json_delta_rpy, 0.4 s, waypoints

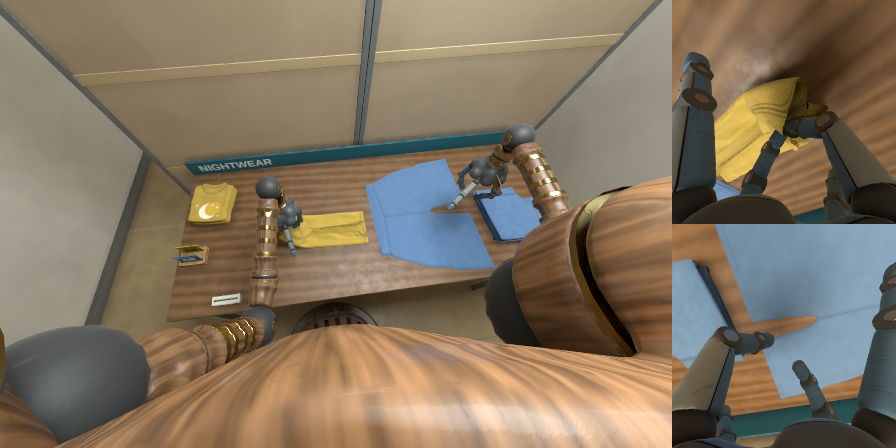R 547 -658 188, 0 0 -100, 87 49 0, 45, tips 0 -33 179, 146 0 157, 0 32 179, -146 0 158. L 556 108 90, 0 -9 -100, 1 100 -9, 2, tips 0 15 176, 129 0 171, 0 -7 177, -127 0 172. Base. Camera 98 -14 970, 44 -7 -89, -16 -99 0

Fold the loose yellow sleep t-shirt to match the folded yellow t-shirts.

{"right": {"position": {"x": -0.1, "y": 0.1, "z": 0.1}, "grip": 0.24, "thumb": {"thumb_x": 0.0, "thumb_y": -0.2, "thumb_z": 0.1}, "index": {"index_x": 0.2, "index_y": 0.0, "index_z": -0.2}, "middle": {"middle_x": 0.0, "middle_y": 0.6, "middle_z": 0.3}, "ring": {"ring_x": 0.1, "ring_y": 0.0, "ring_z": 0.4}}, "left": {"position": {"x": -1.6, "y": -9.1, "z": 11.0}, "rotation": {"roll": 3.0, "pitch": 0.1, "yaw": 0.0}, "grip": 0.00, "thumb": {"thumb_x": 0.0, "thumb_y": -23.3, "thumb_z": -16.0}, "index": {"index_x": 0.2, "index_y": 0.0, "index_z": -0.1}, "middle": {"middle_x": 0.1, "middle_y": 35.5, "middle_z": -29.5}, "ring": {"ring_x": -2.1, "ring_y": 0.0, "ring_z": -1.1}}, "base": {"forward": 0.1, "left": 0.1, "turn_left": 0.0}}
